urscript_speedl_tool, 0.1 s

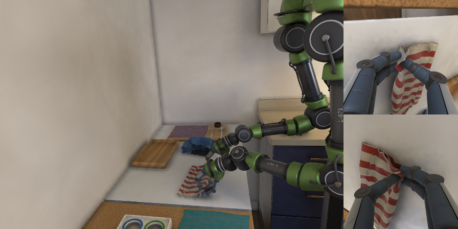R 158 614 1121, -38 91 14, 93 38 5, 0, tips 0 -9 143, 12 7 145, -12 7 145. L 83 613 915, -42 89 16, -84 -45 31, 0, tips 0 9 143, 12 -7 145, -12 -7 145. Base. Camera 644, -2 27 96, 100 9 0

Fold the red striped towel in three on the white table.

speedl(in_tool([0.002, 0.011, -0.003, 0.00, 0.00, 0.00]), a=5) # right
rq_move(186) # right
set_thumb([0.000, -0.025, 0.002]) # right
set_index([0.000, 0.019, 0.001]) # right
set_middle([0.000, 0.014, 0.001]) # right
speedl(in_tool([-0.001, -0.009, -0.002, 0.00, 0.00, 0.00]), a=5) # left
rq_move(189) # left
set_thumb([0.000, 0.022, -0.001]) # left
set_index([0.000, -0.023, -0.001]) # left
set_middle([0.000, -0.018, -0.001]) # left
set_base([0.000, 0.000, 0.00])
